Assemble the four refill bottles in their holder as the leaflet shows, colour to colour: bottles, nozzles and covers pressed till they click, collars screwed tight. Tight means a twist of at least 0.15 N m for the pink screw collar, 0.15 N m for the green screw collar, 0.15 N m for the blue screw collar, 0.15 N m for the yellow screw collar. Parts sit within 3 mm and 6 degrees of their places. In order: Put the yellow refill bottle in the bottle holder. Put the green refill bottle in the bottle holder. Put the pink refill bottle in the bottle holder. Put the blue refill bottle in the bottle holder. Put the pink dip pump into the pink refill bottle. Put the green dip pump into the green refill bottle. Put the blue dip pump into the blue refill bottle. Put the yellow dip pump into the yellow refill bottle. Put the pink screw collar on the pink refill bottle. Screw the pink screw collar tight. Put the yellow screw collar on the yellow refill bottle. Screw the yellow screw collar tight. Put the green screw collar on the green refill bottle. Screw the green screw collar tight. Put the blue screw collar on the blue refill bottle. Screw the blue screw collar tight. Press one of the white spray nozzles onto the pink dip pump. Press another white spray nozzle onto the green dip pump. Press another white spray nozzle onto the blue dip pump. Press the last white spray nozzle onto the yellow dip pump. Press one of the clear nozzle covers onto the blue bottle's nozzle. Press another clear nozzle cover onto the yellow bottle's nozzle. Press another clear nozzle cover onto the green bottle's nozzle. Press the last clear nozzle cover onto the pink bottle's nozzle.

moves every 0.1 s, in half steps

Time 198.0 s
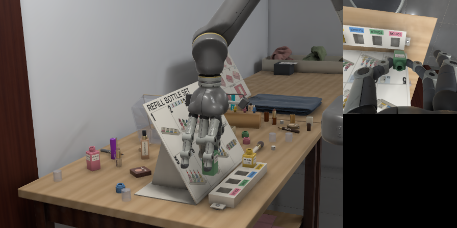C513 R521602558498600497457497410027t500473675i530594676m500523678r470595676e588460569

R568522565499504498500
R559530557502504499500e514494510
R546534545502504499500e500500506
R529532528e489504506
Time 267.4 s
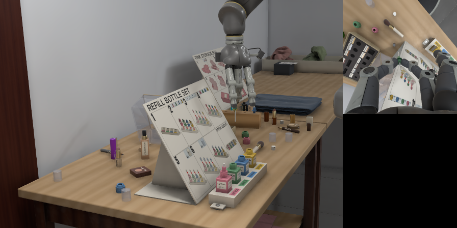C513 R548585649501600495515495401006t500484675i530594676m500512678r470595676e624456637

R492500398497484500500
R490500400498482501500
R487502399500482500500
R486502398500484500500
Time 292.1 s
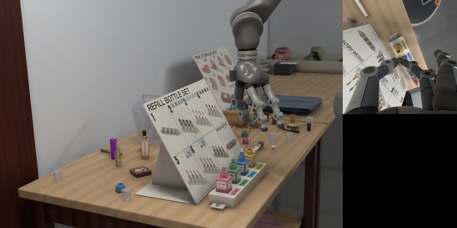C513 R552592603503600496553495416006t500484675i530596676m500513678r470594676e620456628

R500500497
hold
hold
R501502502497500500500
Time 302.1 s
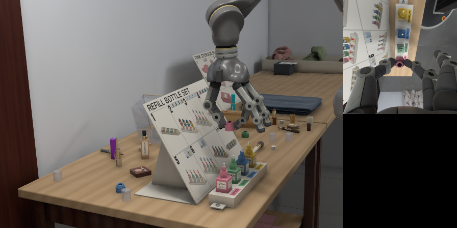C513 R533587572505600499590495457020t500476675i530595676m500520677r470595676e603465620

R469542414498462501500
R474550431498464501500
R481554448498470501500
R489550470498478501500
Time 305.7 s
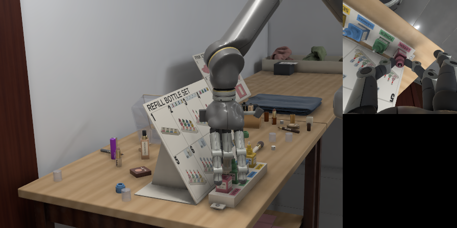C513 R528610557500600500504500400020t500477675i530595676m500521678r470595676e592478599

hold
R500492500
R500494500500504500500
R500498500500522500500
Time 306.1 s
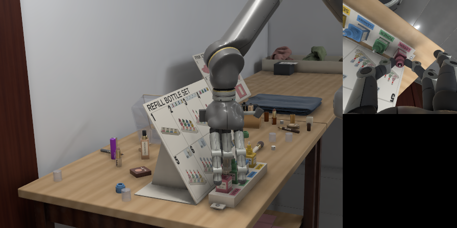C513 R528610557500600500500500400020t500477675i530595676m500521678r470595676e592478599

R500502497500546500500
R500502497500576500500e514502470
R500500497500600500500t500518493m500472488
R499500498500608500500t500506498m500490497
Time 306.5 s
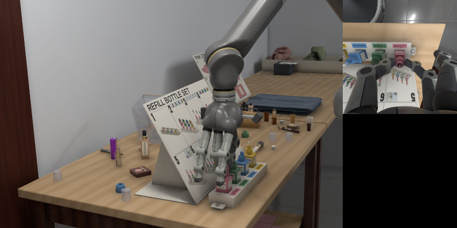C513 R528611556500600500441500419020t500477676i530595676m500520678r470595676e595478593

R499500498500600500500t500499500m500501500
R499500498500560500500t500498500m500502500
R500502500502520499500t500498500m500503500
Rt500497499m500504500
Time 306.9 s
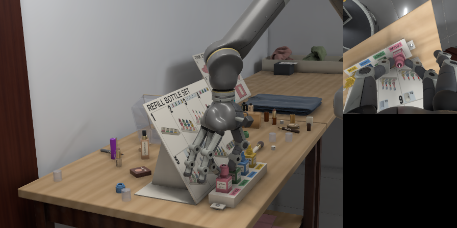C513 R528611556500600500415500447026t500473676i530595676m500523678r470595676e597479589

Rt500494499i500513493m500507500r500514492
Rt500494500i500520489r500519489
R501490502500490500500t500497500r500520488
R498474504500468500500i500516489r500517488
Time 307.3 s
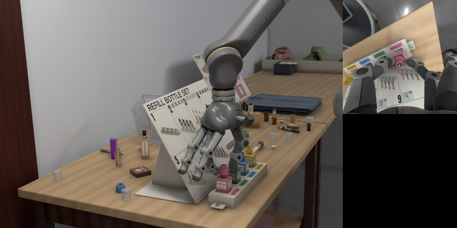C513 R528609556500600500419500441037t500469676i530613666m500529678r470615665e597479590

R499470506500444500500i500511492r500511491
R501484504500420500500i500509493r500507494
R498496501500402500500
R498500501500398500500
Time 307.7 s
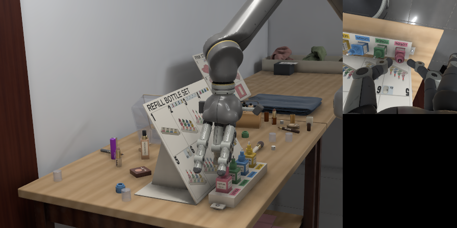C513 R528606557500600500471500404038t500469676i530624658m500529678r470624657e596477596

R500500500500398500500i500501499r500501499e488502523
R500500500500398500500
R500500500500400500500
R500500500500398500500
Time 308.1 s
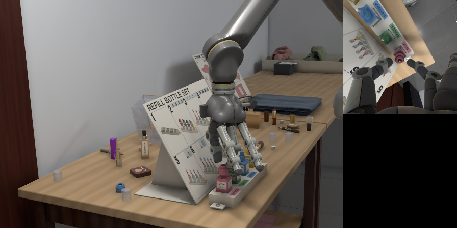C513 R528606557500600500549500413038t500469676i530624657m500529678r470625657e592477602

R501500502500398500500
R500500500500400500500
R500504500500400500500
R500514500500398500500
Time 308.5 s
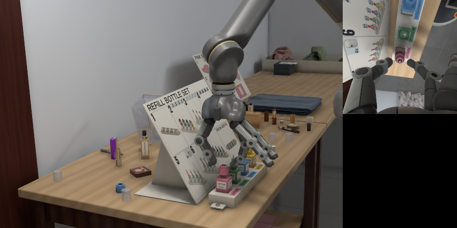C513 R528607557500600500596500474038t500469676i530625657m500529678r470625657e589479609

R500520500500412500500t500504500m500495500e480516514
R500520500500442500500
R500514500500470500500t500504500m500495500
R501506502500488500500t500504500m500495500
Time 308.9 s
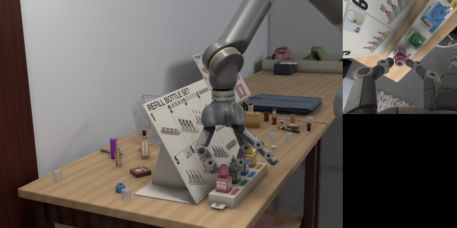C513 R528611557500600500599500513029t500472675i530625657m500524678r470625657e585482611

Rt500504500m500495500
Rt500504500m500495500
Rt500504501m500500499
R498500501500512500500t500505499i500498502m500491497r500498502
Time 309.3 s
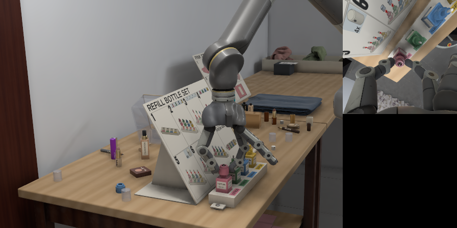C513 R528611557500600500599500512024t500475676i530625657m500523678r470625657e585482611

R500500500500534500500t500511496i500493506m500480492r500494505
R500500500500558500500t500517493m500470487r500493506
R500500500500584500500t500517493i500492506r500492506
R500498500500600500500t500518492i500492506m500471487r500492506
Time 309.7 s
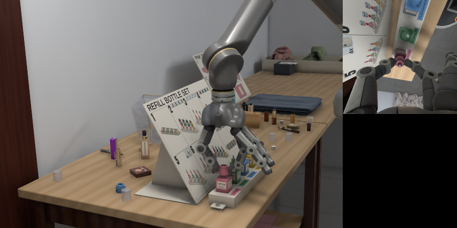C513 R528611557500600500592500460020t500477675i530616664m500521678r470616663e587481608

R500498500500606500500t500518493i500492506r500492506
R500500500500608500500i500492505r500492505
R500498500500610500500t500517493i500492505r500492505e519492464
R500498500500610500500i500492505r500492505
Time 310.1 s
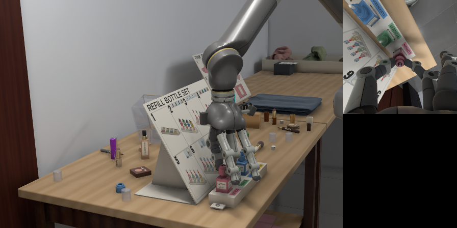C513 R528611557500600500531500405020t500477675i530606671m500521678r470607670e590479601

R500500500500610500500i500492505r500492505
R500498500500610500500r500492504
R500498500500608500500r500493503
R500498500500606500500t500511496i500499500m500482493r500498501
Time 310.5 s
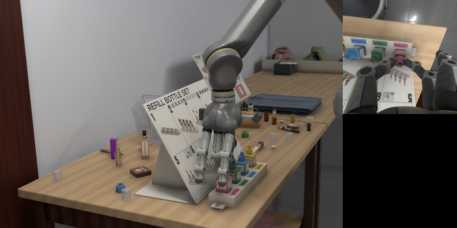C513 R528611557500600500449500414020t500477675i530600675m500521678r470597675e594479594

R500498500500600500500t500502499i500502499m500497499r500504498
R500500500500580500500t500499500m500501500r500505498e519502469
R500500500500540500500t500498500m500502500
Rt500497500m500503500
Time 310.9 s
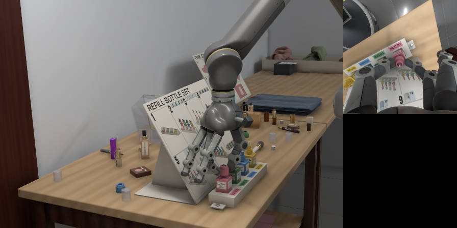C513 R528611556500600500415500447026t500474676i530602673m500523678r470602673e597479588

Rt500494500i500504497m500506500r500504498
Rt500494500i500513492m500506500r500513492
R501498502t500496500i500514490r500515490
R501486502500484500500i500513491r500513491
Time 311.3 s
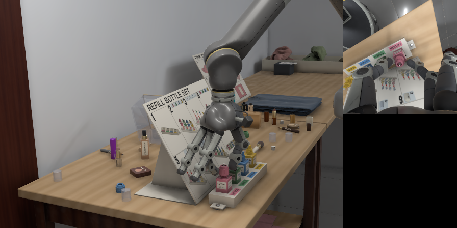C513 R528611557500600500416500445037t500469676i530614666m500529678r470615665e597479589

R501472502500462500500i500509492m500501500r500510492
R500474500501436502500i500511491r500507494
R500488500500412500500i500509492
R500498500502400499500i500505496
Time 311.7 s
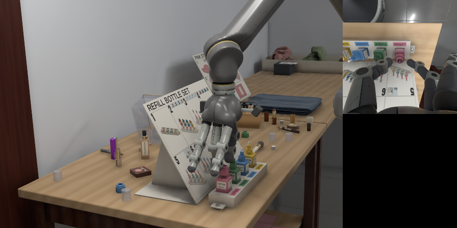C513 R528606557500600500458500409038t500468676i530622659m500529678r470624658e597477594

R498500501500398500500i500504496
R500500500500398500500i500502498r500501499
R501500502500400500500
R500500500500400500500
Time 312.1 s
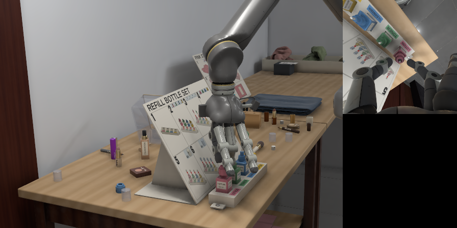C513 R528606557500600500536500407038t500468676i530624657m500529678r470623658e593477601

R500500500500398500500e487504521
R500500500500398500500r500502498
R501500502500400500500
R501508502500400500500
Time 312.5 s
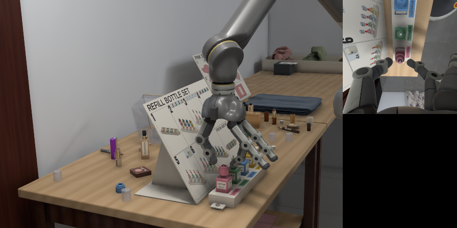C513 R528607557500600500592500460038t500468676i530624657m500529678r470623659e590478606

R500518500500400500500t500501500m500499500r500502498
R500522500500420500500t500505500m500495500
R500518500500450500500r500502498
R500510500500476500500t500505500m500495500
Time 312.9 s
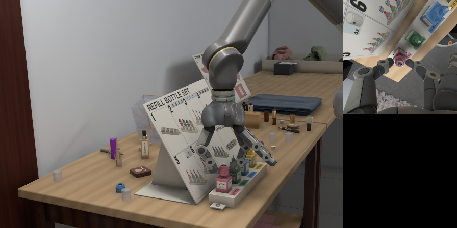C513 R528611557500600500599500512030t500472676i530624657m500525678r470622659e585481611

Rt500505500m500495500
Rt500505500m500495500
Rt500505500m500499500
Rt500501500m500496499
R500500500500516500500t500508497i500496504m500485495r500500499
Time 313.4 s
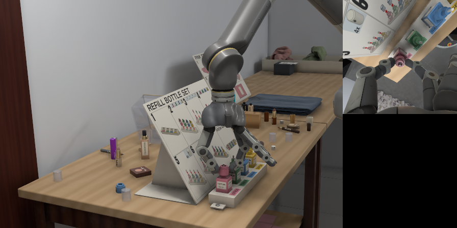C513 R528611557500600500599500513024t500476676i530624657m500523678r470622659e585482611

R501500502500540500500t500515494i500493506m500475490r500496503
R500500500500568500500t500518492i500493506m500471487r500493505
R500500500500590500500i500492506r500494505e517492470
R500500500500602500500t500519493i500492506m500471487r500496503
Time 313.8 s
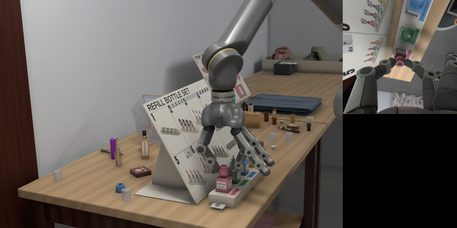C513 R528611557500600500593500464020t500477675i530617664m500521678r470611668e587481607

R500498500500608500500t500518493i500492506r500498501
R500500500500610500500i500492505r500498501
R500500500501610502500i500493505r500498501
R500498500501608502500i500494503r500495503
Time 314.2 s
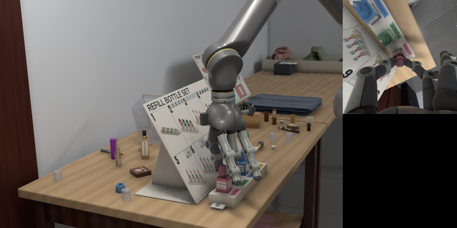C513 R528611557500600500534500406020t500477675i530607670m500521678r470608670e591479600

R500500500500608500500e521496465
R500500500500610500500i500499500r500495503
R500498500500610500500t500517493i500496502m500472488
R500500500500604500500t500508497i500498501m500486495r500499500
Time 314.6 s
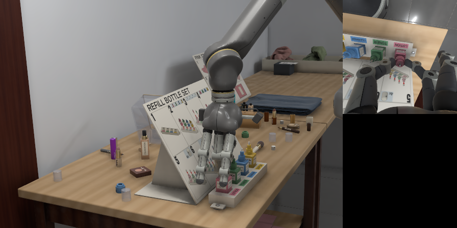C513 R528611557500600500452500412020t500477675i530603672m500521678r470603673e595479593

R500500500500596500500t500499500i500500501m500500501r500502499
R500498500500568500500t500499500i500502499m500502500
R500500500500528500500t500498500m500503500
Rt500497499m500504499
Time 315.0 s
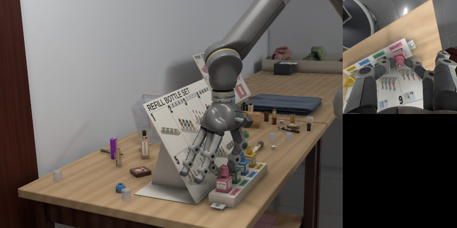C513 R528611557500600500416500446025t500475676i530603673m500523678r470605672e597479588

Rt500494500i500509494m500506500r500506496
Rt500493500i500513492r500511492
R501496502500496500500t500496500i500520486r500511492
R501482502500478500500t500498500r500511491
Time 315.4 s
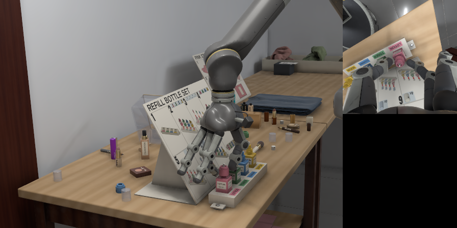C513 R528611557500600500416500446037t500468675i530609670m500528678r470614666e597479589

R501470502500454500500m500501500r500509492
R500478500500428500500i500507494r500507494e498490520
R500492500500408500500i500505496
R500500500500400500500i500506495r500502498
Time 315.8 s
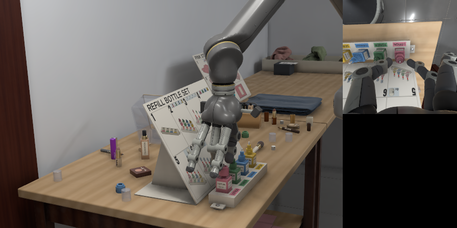C513 R528607556500600500455500411038t500468675i530615666m500529678r470623658e597477594

R500500503500398500500r500501499
R500500500500398500500
R500500500500400500500i500505496
R500500500500400500500
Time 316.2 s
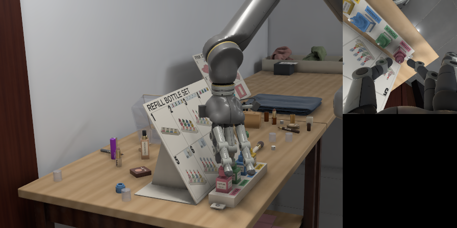C513 R528607557500600500532500405038t500468675i530617664m500529678r470624657e593477601

R500500500500398500500i500505496e487504521
R500500500500398500500i500505495
R500502500500398500500i500504496
R500510503500400500500i500504496
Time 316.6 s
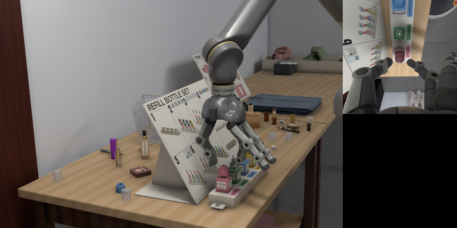C513 R528607557500600500590500457038t500468675i530620661m500529678r470624657e589478606

R500518503500406500500t500503501m500496500
R500520500500430500500t500504501m500495500
R502518499500458500500t500504500i500504496m500495500
R502508499500482500500t500505500i500504496m500495500
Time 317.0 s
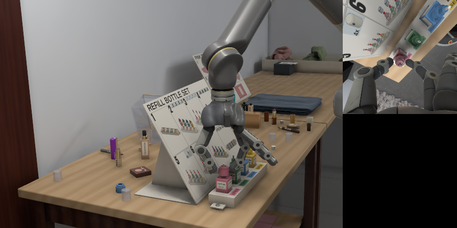C513 R528611557500600500600500508032t500471676i530621661m500526678r470624657e585482610

R500502500500496500500t500506500m500495500
Rm500495500
Rt500505500m500500499
R500500500500504500500t500504499m500493498r500499501
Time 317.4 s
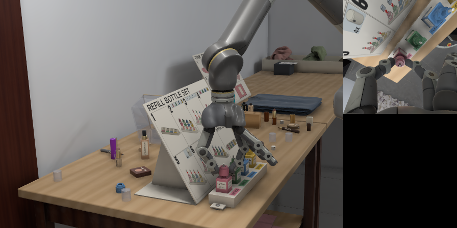C513 R528611557500600500599500513024t500476676i530620661m500523679r470624657e585482610

R500500500500524500500t500511496i500501499m500481493r500496504
R501500502500548500500t500517493i500497502m500471488r500493506
R501500502500576500500t500518492i500494504m500470487r500492506
R500500500500600500500t500519492i500494504m500470487r500492506e520490468
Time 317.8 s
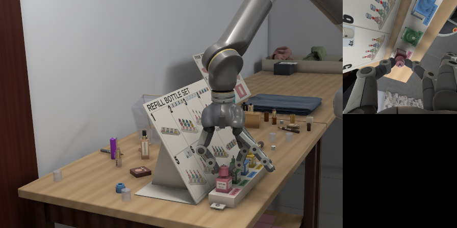C513 R528611557500600500599500486021t500477676i530615665m500521678r470620661e586481608

R500500500500608500500i500497502r500492506
R500498500501610502500r500492505
R500500500501610502500i500502499r500492505
R500500500500610500500r500492505
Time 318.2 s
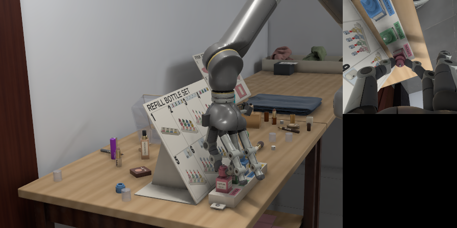C513 R528612557500600500546500411020t500478676i530606672m500521678r470608669e590480600

R500500500500610500500r500492505
R500500500500608500500i500501499r500492505
R500498500500608500500r500492504e521498462
R500500500500608500500t500514495m500477491r500496502
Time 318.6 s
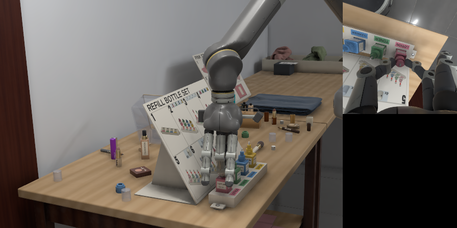C513 R528612557500600500474500403020t500478676i530607671m500521678r470600674e594479593

R500500500501602502500t500505499m500492498r500502499
R500498500500588500500t500499500m500501500r500505497
R500500500500552500500t500498500m500502500r500504498
R500500500500516500500t500497499m500503499
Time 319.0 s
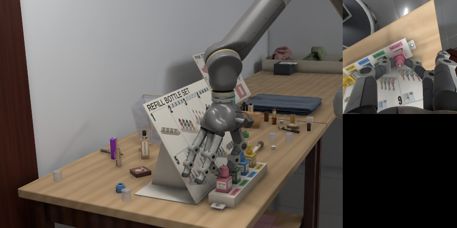C513 R528612557500600500416500446025t500475676i530603673m500523678r470601673e597479587

Rt500497499m500504499
Rt500493500i500507496m500506500r500511493
Rt500495500i500512491r500516490
R500494500500492500500i500518487r500516489
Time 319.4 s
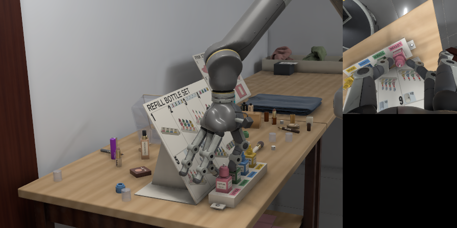C513 R528612557500600500415500447035t500470676i530608670m500528678r470611667e597479587

R500478500500472500500r500512491
R501470502500446500500i500510492r500507494
R500482503500420500500r500505496
R501496502500404500500i500503497
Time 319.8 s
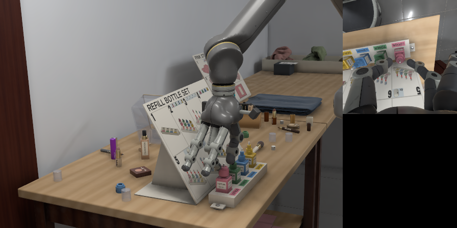C513 R528607557500600500443500418037t500469676i530623658m500529678r470622659e597477592

R500500500500400500500r500503497
R500500500500398500500e487502521
R498500501500398500500
R500500500500400500500r500503497
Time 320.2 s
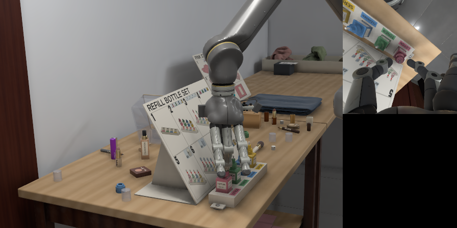C513 R528607557500600500519500402037t500469676i530624657m500529678r470622659e594477598

R500500500500400500500
R500500500500398500500
R500500500500398500500
R500504500500400500500
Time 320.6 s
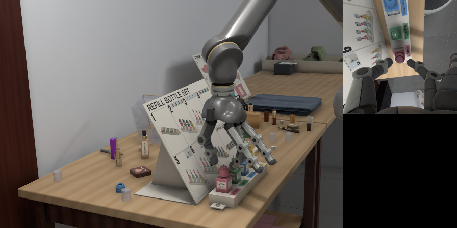C513 R528607557500600500583500445037t500469676i530625657m500529678r470622659e590478605

R501514502500400500500
R500520500500410500500t500504500m500495500r500503498
R500520500500438500500e488512507
R500514500500468500500t500504500m500495500
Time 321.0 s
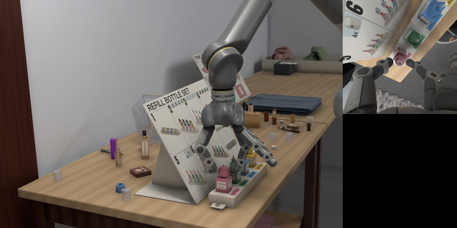C513 R528610557500600500600500503034t500470676i530625657m500527678r470623658e586481609

R502506499500488500500t500504500m500495500
Rt500504500m500495500
Rt500504500m500495500
Rt500504500m500501500
